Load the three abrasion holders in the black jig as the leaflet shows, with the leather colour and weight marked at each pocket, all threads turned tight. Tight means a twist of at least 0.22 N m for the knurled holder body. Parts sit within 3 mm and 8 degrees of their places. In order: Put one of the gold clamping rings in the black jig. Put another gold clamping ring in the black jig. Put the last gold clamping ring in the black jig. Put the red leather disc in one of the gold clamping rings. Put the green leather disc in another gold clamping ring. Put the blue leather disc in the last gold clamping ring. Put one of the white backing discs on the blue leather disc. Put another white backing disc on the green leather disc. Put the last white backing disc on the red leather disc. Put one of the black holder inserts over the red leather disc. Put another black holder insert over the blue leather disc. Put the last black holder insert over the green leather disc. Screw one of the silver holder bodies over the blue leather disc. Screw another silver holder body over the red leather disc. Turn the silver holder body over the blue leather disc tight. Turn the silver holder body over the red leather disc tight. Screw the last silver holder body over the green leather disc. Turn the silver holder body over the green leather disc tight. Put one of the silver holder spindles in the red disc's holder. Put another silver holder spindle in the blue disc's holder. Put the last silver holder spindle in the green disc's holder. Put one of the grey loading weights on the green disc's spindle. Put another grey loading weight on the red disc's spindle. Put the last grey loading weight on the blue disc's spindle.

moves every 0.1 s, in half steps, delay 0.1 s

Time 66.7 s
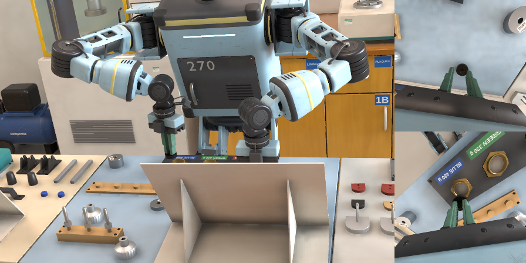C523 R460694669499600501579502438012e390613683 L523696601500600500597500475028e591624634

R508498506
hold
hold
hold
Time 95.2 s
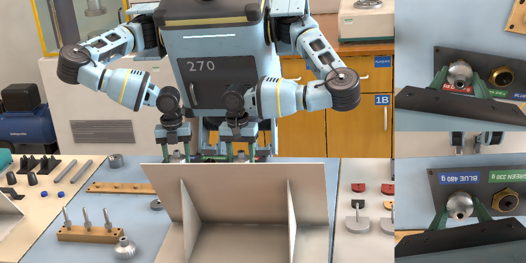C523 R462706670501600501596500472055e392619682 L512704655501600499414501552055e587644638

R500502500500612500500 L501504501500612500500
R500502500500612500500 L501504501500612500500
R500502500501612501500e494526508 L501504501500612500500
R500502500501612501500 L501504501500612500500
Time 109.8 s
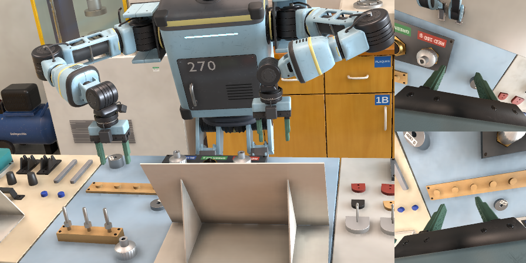C523 R421688641501600501599500486069e370619693 L542686654501600499599499487068e617609656

B505491571
B505491574
B506490573
B506491570
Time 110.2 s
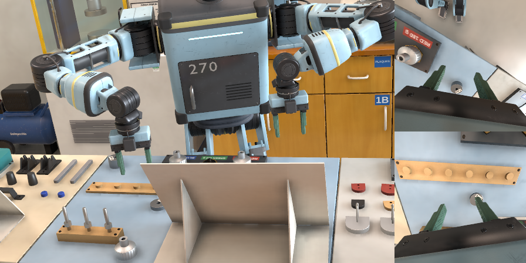C523 R441688623500600501600500508069e379619662 L556686662501600499600499509068e629609680

B505492565
B504493557
B503494547
B502495536
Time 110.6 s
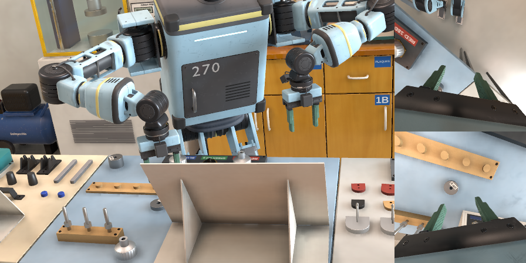C523 R461688611500600501596500527069e392619639 L566686671501600499596499528068e634609701

B502497524
hold
hold
hold
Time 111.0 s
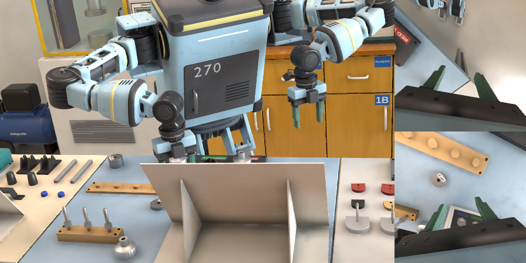C523 R467688608500600501595500532069e396619634 L569686674501600499594499534068e635609706

hold
hold
hold
R483500491500506500500
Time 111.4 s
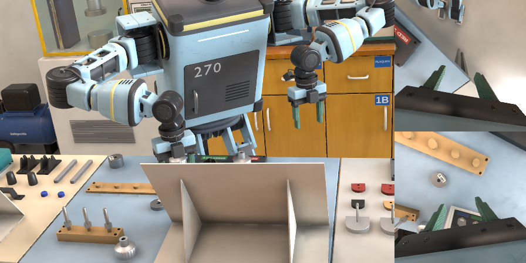C523 R467688609500600501595500532069e395619634 L569686674501600499594499533068e635609706

R463498480500512500500
R441498465500518500500
R424500454500524500503
R419498442500526500500
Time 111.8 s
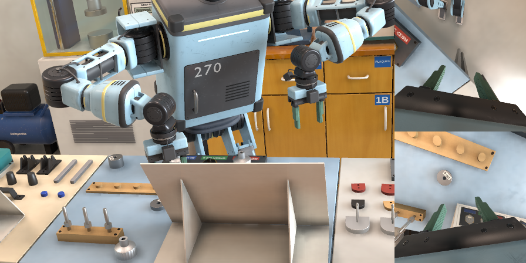C523 R457687603500600501598500522069e389619639 L569686674501600499594499533068e635609706

R424498434500528500500
R433498426499530501500
R442498420499528501504
R450498415500528500500e521494482
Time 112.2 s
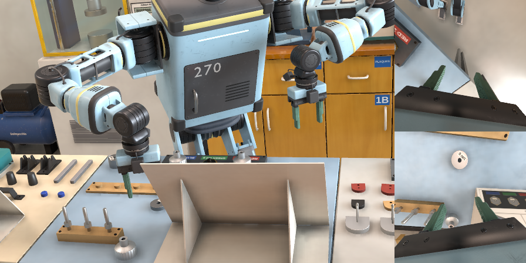C523 R441687588500600501600500500072e387619641 L569686674501600499594499533068e635609706

R460500410500528500500
R470508409499526501500
R478520415499524501500
R488532442499516501500
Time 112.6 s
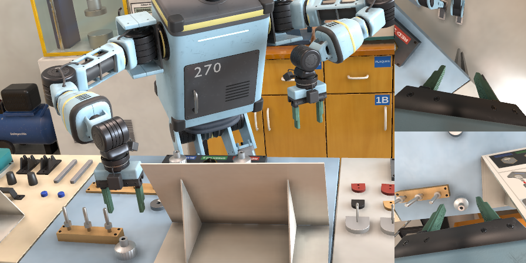C523 R433688569500600501598500480073e397620633 L569686674501600499594499533068e635609706

R495536472
R497526491499502501500
hold
hold
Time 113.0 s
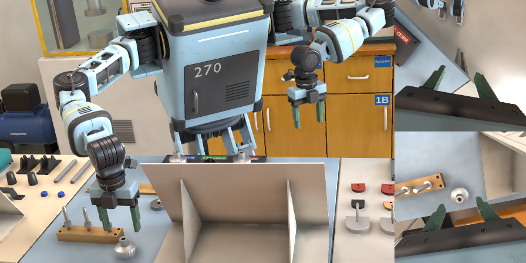C523 R431694563500600501597501474073e400622632 L569686674501600499594499533068e635609706

hold
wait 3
R499500499
hold
hold
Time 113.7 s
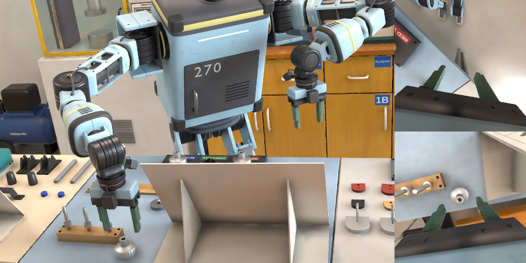C523 R431694563499600501597501474073e400622632 L569686674501600499594499533068e635609706

hold
R499520499
R499542499
R497560497
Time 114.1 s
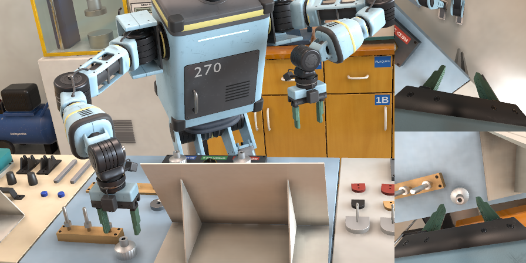C523 R431699563499600501597501474073e401624631 L569686674501600499594499533068e635609706

R496564499
R497554500
R499538499
R501520499
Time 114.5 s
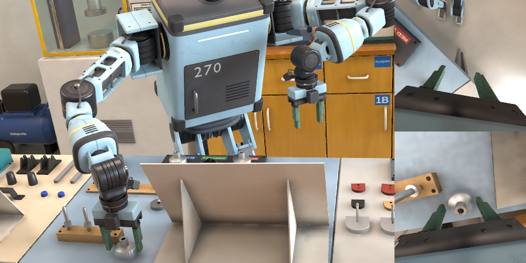C523 R430710562499600501597501474073e405630630 L569686674501600499594499533068e635609706

hold
R499500501
R499500501500500500473
hold
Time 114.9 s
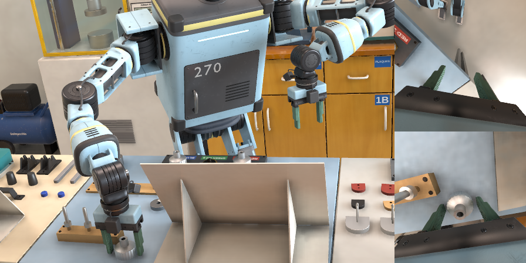C523 R430711563499600501597501474069e405630631 L569686674501600499594499533068e635609706

hold
hold
hold
hold
R500478500
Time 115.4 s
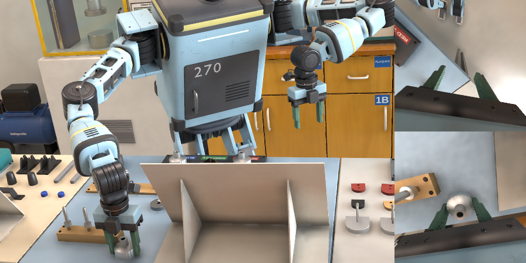C523 R430711562499600501597501474055e405630631 L569686674501600499594499533068e635609706

R501454504500498500500
R505434520499490499500
R512430541500480500500
R520450567500466500500
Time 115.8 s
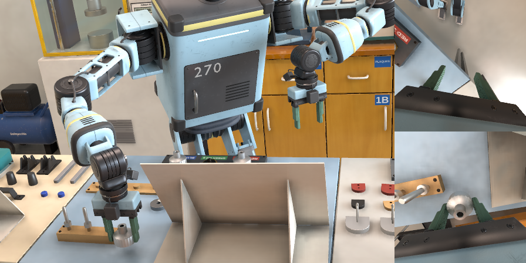C523 R431699567500600500598500482055e397624634 L569686674501600499594499533068e635609706

R529478589500454500500e444478535
R531496601501448499500e450484535
R536500602503446500500
R538500602503446500500
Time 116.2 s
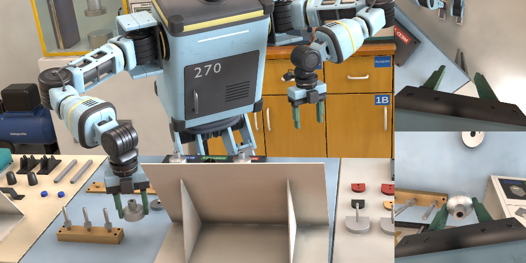C523 R438696588500600500598500519055e386621641 L569686674501600499594499533068e635609706

R543502601500446500500
R544502600500446500500
R547502600503446500500
R550502597503444500500
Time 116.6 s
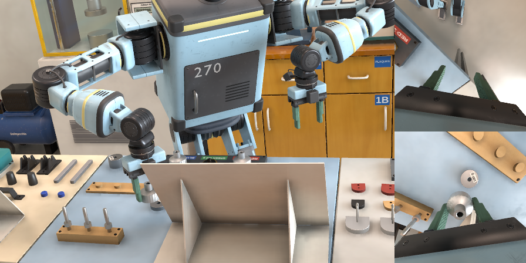C523 R448696609500600500582500557055e383621645 L569686674501600499594499533068e635609706

R553502594500446500500
R554502593500446500500e520502483
R555502591503446500500e530502473
R560500590503446500500
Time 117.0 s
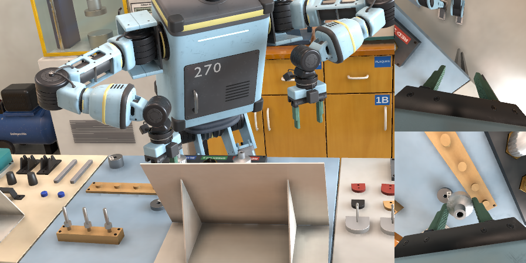C523 R461696630500600500552500586055e387622641 L569686674501600499594499533068e635609706

R563500587500448500500
R565500584500448500500
R565502584503446500500
R567502583501446499500
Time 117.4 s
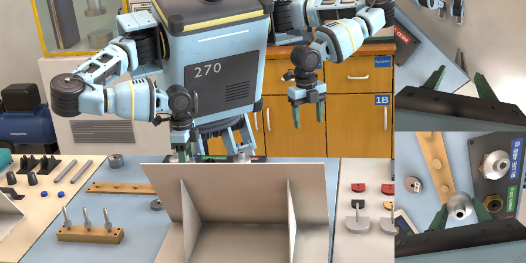C523 R475697649500600501513499599055e401626632 L569686674501600499594499533068e635609706

R567500577500450500500e608514456
R556500563500460500500
R538500544500472500500
R520500523501486499500
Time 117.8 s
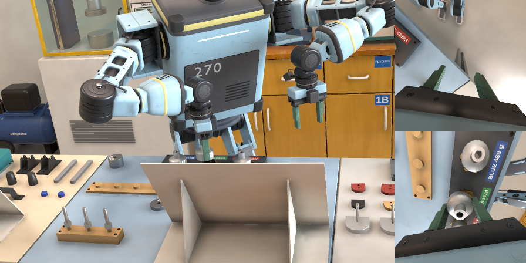C523 R487697663499600500483500598055e421629624 L569686674501600499594499533068e635609706

hold
hold
R500500500
hold
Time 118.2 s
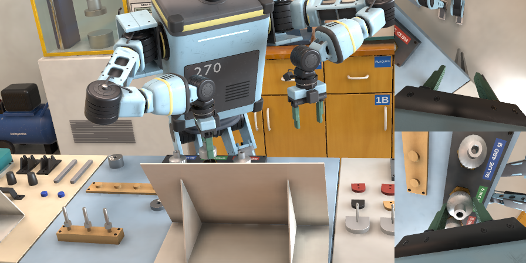C523 R488697663500600501481499598055e422629624 L569686674501600499594499533068e635609706

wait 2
R501514501500500503500
R503526500
R503528500
R501522501
